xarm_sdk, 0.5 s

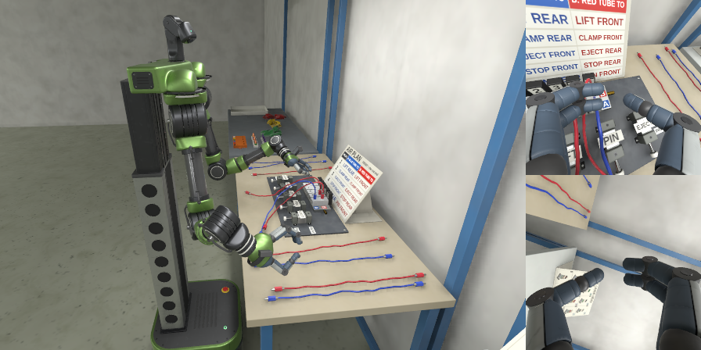R 406 -611 282, 97 18 -17, 8 42 91, 23, tips 0 -21 129, 12 20 131, -12 20 130. L 610 54 210, 75 -37 -54, -37 -92 12, 24, tips 0 21 129, 12 -20 131, -12 -20 131. Base. Camera 229 -1274 804, 10 91 -40, 99 -11 0
right.set_servo_cartesian([405.9, -611.1, 281.5, 100.5, 22.8, 104.9])
right.set_gripper_position(158)
right.move_thumb(0.0, -20.6, 129.1)
right.move_index(11.5, 19.8, 130.6)
right.move_middle(-11.5, 20.0, 130.5)
left.set_servo_cartesian([610.3, 53.8, 209.6, 167.6, -56.1, -11.5])
left.set_gripper_position(160)
left.move_thumb(0.0, 21.1, 129.3)
left.move_index(11.5, -19.7, 130.5)
left.move_middle(-11.5, -19.8, 130.7)
base.move(0.0, 0.0, 0.0)

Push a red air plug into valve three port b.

right.set_servo_cartesian([406.1, -611.2, 281.4, 100.5, 22.8, 104.9])
right.set_gripper_position(159)
right.move_thumb(0.0, -20.7, 129.1)
right.move_index(11.5, 20.1, 130.5)
right.move_middle(-11.5, 20.1, 130.4)
left.set_servo_cartesian([544.2, -65.4, 207.8, 167.3, -38.8, -4.3])
left.move_thumb(0.0, 21.6, 129.2)
left.move_index(11.5, -19.8, 130.5)
left.move_middle(-11.5, -19.9, 130.6)
base.move(0.1, -0.1, 0.0)
